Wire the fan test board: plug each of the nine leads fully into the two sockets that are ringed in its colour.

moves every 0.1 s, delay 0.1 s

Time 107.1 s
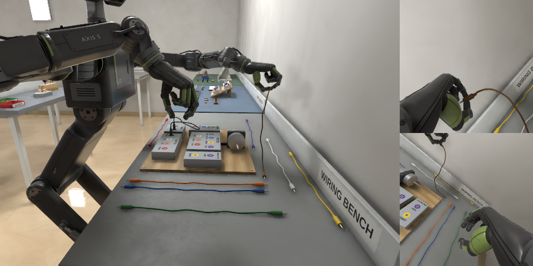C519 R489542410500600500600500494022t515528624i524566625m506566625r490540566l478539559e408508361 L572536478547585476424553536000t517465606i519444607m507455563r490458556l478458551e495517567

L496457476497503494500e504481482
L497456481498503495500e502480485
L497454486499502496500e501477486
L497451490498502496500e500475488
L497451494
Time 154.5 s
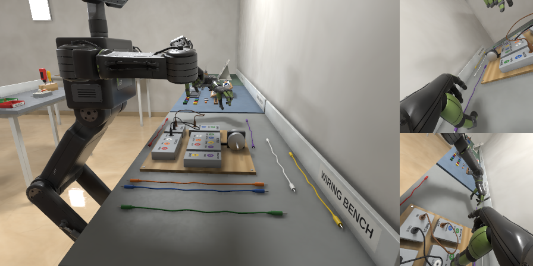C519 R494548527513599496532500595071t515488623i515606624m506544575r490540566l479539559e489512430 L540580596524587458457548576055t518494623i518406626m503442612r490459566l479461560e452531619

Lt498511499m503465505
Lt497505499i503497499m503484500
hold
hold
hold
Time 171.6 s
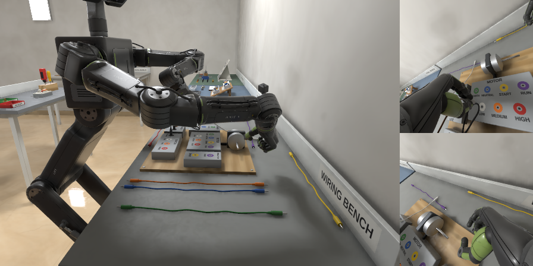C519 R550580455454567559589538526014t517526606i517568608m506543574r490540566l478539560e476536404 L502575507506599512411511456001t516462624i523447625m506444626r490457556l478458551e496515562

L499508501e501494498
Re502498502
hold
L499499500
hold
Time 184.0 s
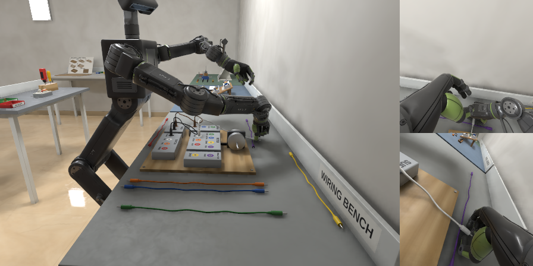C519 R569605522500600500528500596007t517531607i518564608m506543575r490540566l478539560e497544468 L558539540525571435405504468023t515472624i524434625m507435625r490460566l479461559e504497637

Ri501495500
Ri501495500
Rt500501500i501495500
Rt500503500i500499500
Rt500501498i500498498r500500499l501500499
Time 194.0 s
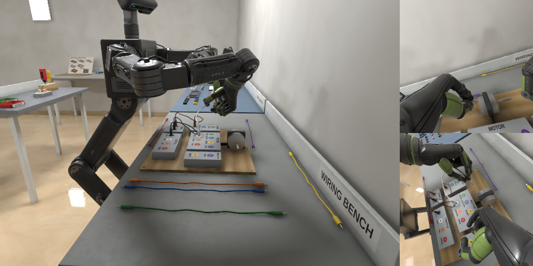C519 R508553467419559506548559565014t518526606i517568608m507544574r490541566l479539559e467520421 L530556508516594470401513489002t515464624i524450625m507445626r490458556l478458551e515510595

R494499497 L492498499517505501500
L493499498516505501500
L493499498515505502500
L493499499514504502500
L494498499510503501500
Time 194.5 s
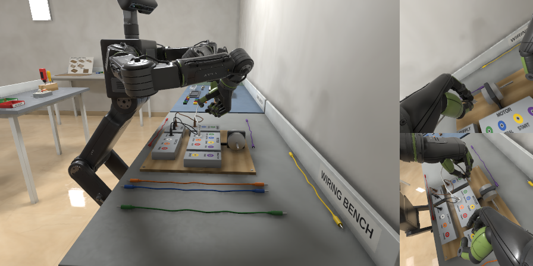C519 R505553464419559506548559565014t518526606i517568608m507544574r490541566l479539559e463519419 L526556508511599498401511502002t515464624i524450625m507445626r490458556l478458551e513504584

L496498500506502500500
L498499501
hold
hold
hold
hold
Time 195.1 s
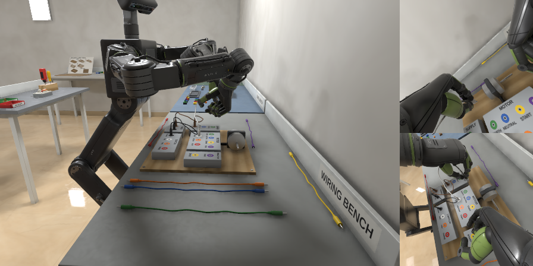C519 R505553464419559506548559565014t518526606i517568608m507544574r490541566l479539559e463519419 L525556508510599508401510507002t515464624i524450625m507445626r490458556l478458551e512502580

B494499500
B482495500
L496498501500500500500 B468491500
B456488500
R493497499 B448486500
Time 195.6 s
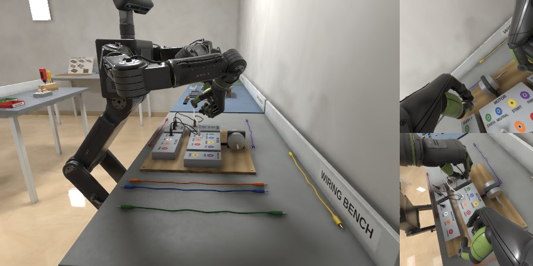C519 R496553462419558505547559565014t518526606i517568608m507544574r490541566l479539559e455519417 L516556506509599508401509506002t515464624i524450625m507445626r490458556l478458551e505502579

B444485500
B445485500
B450486500
B458488500
B470492500
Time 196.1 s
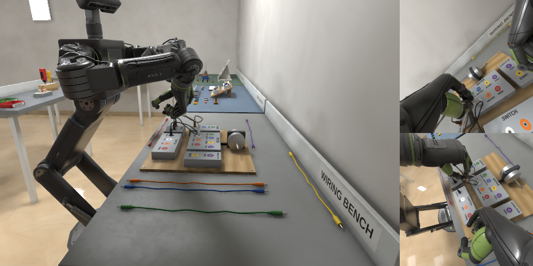C519 R465553456419559506548559565014t518526606i517568608m507544574r490541566l479539559e426519411 L485555500510599508401510506002t515464624i524450625m507445626r490458556l478458551e475502573

B484496500
hold
hold
hold
hold
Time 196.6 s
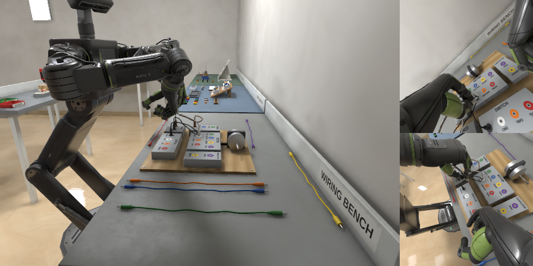C519 R460553455419559506547559565014t518526606i517568608m507544574r490541566l479539559e418519410 L480556499510599508401509506002t515464624i524450625m507445626r490458556l478458551e467503571

hold
hold
hold
hold
hold
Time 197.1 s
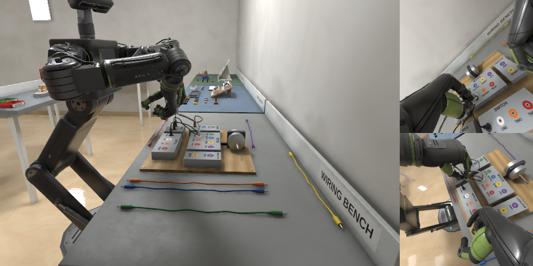C519 R459553455419559506548559565014t518526606i517568608m507544574r490541566l479539559e418519410 L479555499510599508401510507002t515464624i524450625m507445626r490458556l478458551e467502571

R501502497501501498500 L497502501500503500500
R502505491501503495500 L493505501500506500500
R505509484503506491500 L490509501500510500500
R509514479504508487500 L487513501500514500500e503514509
R511517476504509485500 L486515501500517500500e504522513
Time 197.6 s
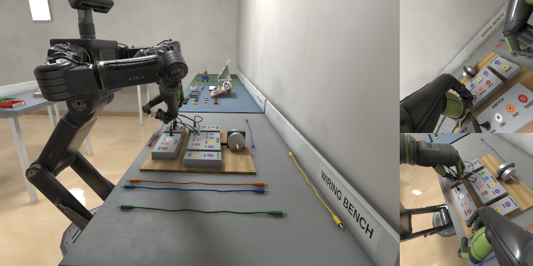C519 R462556451424564511555554564014t518526606i517568608m507544574r490541566l479539559e414519408 L478558499511599508402509515002t515464624i524450625m507445626r490458556l478458551e467504573

R512518475505510484500 L487516501500518500500
R512519474505510484500 L488518501500518500500
R511519474504510485500 L489519502500517500500
R511518475505509485500 L492519502500514500500
R511518475505509484500 L495520501499511500500
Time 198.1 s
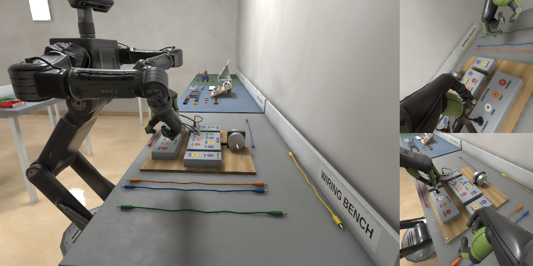C519 R470568436451582531579527555014t517526606i517568608m507544574r490541566l479539559e401519404 L471569499513599504413509548002t515464624i524450625m507445626r490458556l478458551e469512580

R510518476504509485500 L497521501499506501500
R509517478504509486500 L498520501500502500500
R507512483503507489500 L499515501500501500500e499506496
R504507489502505493500 L499509501
R501503496
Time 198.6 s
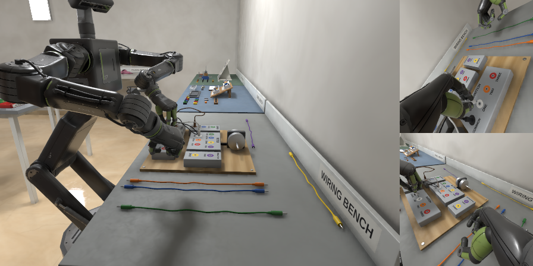C519 R476578425477588543590502543014t517526606i517568608m507544574r490541566l479539559e394520402 L470580498512599503417509556002t515464624i524450625m507445626r490458556l478458551e469518583

R500500500
L499499501
hold
R499498501500500499500
hold
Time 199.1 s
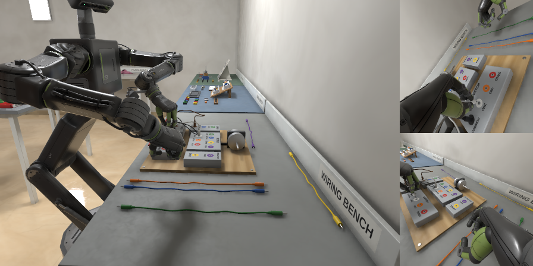C519 R477579424479588544591501542014t517526606i517568608m507544574r490541566l479539559e394520402 L470580499512599503417509556002t515464624i524450625m507445626r490458556l478458551e469518583

hold
L500501500500500501500
L501503500501500503500
L500504500501500503500
L499504500500500503500
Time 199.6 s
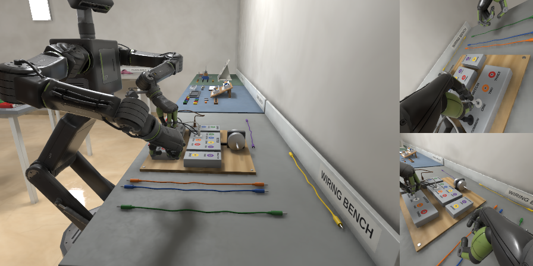C519 R477578424480588544591500542014t517526606i517568608m507544574r490541566l479539559e393520402 L470581498510599504417506556002t515464624i524450625m507445626r490458556l478458551e469519583

L500505500
L500505501
L499505502501500500500t501484494i498507497m499510495r500499499
L499505502t502482494i497508497
Lt502480493i497508497m499511495
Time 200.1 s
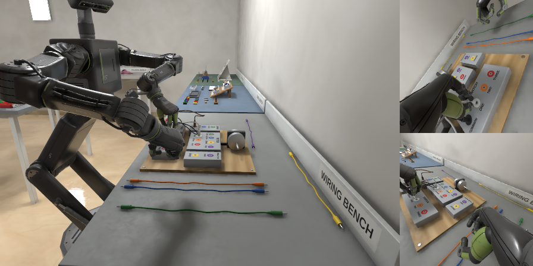C519 R477578424480588544591500542014t517526606i517568608m507544574r490541566l479539559e393520402 L470583498508600504417504556001t515465624i524451625m506446626r490458556l478458551e469520583

hold
Li498508497
hold
hold
L499503502
L499501501
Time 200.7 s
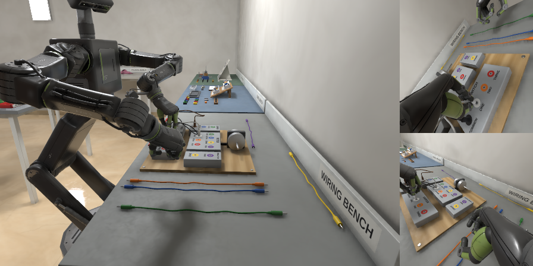C519 R477578424480588544591500542014t517526606i517568608m507544574r490541566l479539559e394520402 L470583498508600504417504556000t514464624i524453625m506446626r490457556l478458551e469520582

L499498501
L498495501
L498493501
L499491501m499513493
L499492502
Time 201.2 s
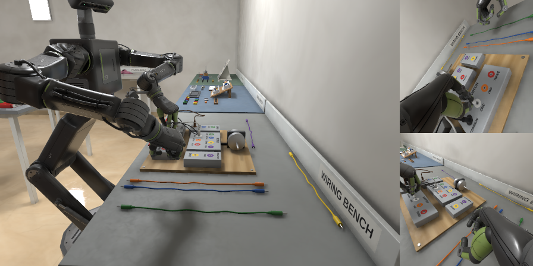C519 R477578424480588544591500542014t517526606i517568608m507544574r490541566l479539559e393520402 L470581498507600504417504556000t515463624i524452625m506445627r490457556l478458551e469519582

L499495501
R499499501 L499497501
hold
hold
hold
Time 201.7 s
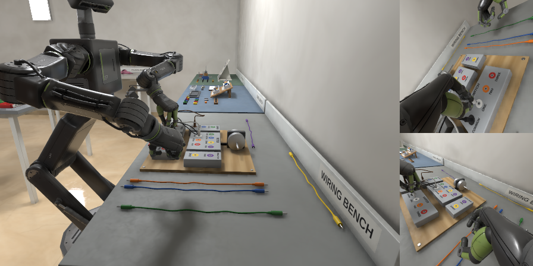C519 R477578424480588544591500542014t517526606i517568608m507544574r490541566l479539559e393520402 L470579498508600504417504556000t515463624i524453625m506445626r490457556l478458551e469518583

L499500501
L499502501500500499500
L498504501500500498500
L498505500500500498500
L498505500
L499505501500500499500
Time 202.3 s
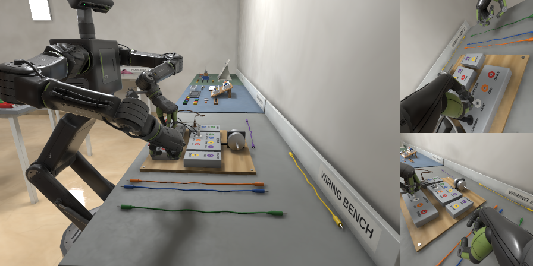C519 R477578424480588544591500542014t517526606i517568608m507544574r490541566l479539559e393520402 L470582498510599505417506556000t515463624i524453625m506445626r490457556l478458551e469519582

L499505502
L499504502
L500505502m500512494
Le500499498
L499505501
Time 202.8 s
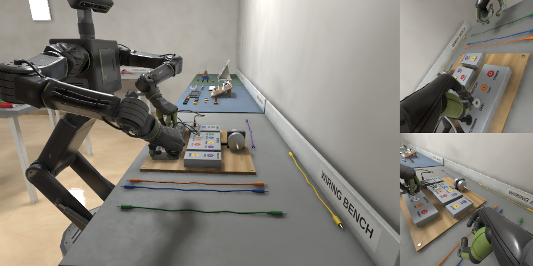C519 R477578424480588544591500542014t517526606i517568608m507544574r490541566l479539559e393520402 L470583498511599504417507556000t515464624i523453624m507445626r490457556l478458551e469521582

L499505501
hold
hold
L499504502
L499502502
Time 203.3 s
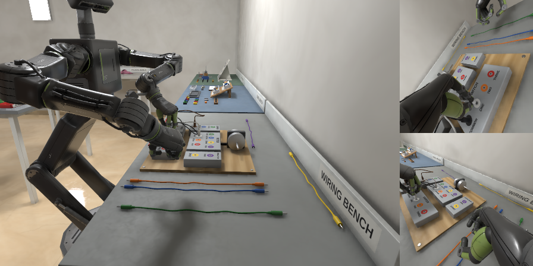C519 R477578424480588544591500542014t517526606i517568608m507544574r490541566l479539559e394520402 L470583498511599504417507556000t515464624i523453624m507445626r490457556l478458551e469520581

L499499502
L498496501
L498493501
L499491501
L499492501
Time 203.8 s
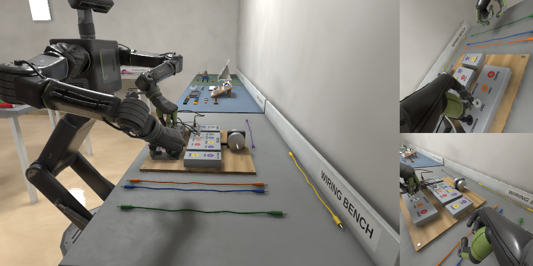C519 R477579424480588544591500542014t517526606i517568608m507544574r490541566l479539559e393520402 L470581498510599505417506556000t515463624i524453624m508444627r490457556l478458551e469519582

L499494501
hold
hold
hold
R500494508499502500500
R501488516497504500500
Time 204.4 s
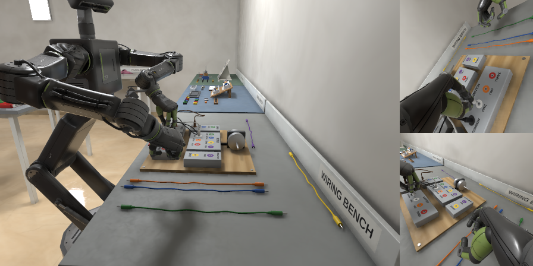C519 R477578424480588544591500542014t517526606i517568608m507544574r490541566l479539559e393520402 L470580498510599505417506556000t515463624i524453624m508444627r490457556l478458551e469518582

R504481528495508500500
R506476537494511501500
R506473544494513501500
R507472547493514500500
R508474549493514500500
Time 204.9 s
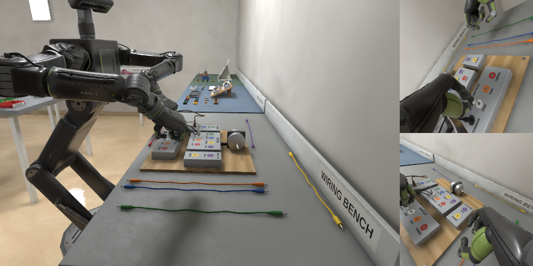C519 R480569440485591538596504527014t517526606i517568608m507544574r490541566l479539559e390516402 L470580498510599505417506556000t515463624i524453624m508444627r490457556l478458551e469518582

R508476549493514501500
R508478550493514501500e531506505
R509479551493514500500e542506510
R509481551493514500500e551507516
R509483552493514500500
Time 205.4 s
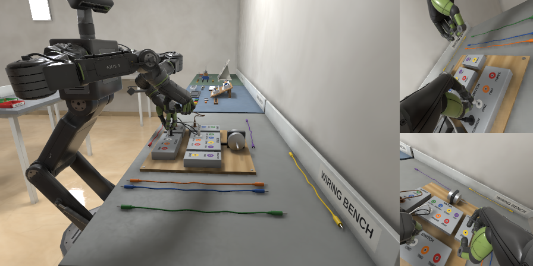C519 R485557466493596528600507502014t517526606i517568608m507544574r490541566l479539559e404518404 L470580498510599505417506556000t515463624i524453624m508444627r490457556l478458551e469518582

R509485553493514500500
R509487553493514501500
R509490554493514501500
R509493554493514500500e557493556
R508495555493514500500e550483560
